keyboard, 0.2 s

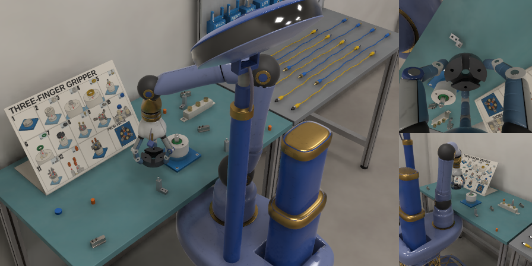R -136 1060 1273, 0 100 0, -88 0 47, 74, tips 0 -45 146, 39 23 146, -39 22 146. Base. Camera 1170, 1 61 80, 100 -1 0

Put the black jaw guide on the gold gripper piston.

> d25 r13 w44 e5 x15
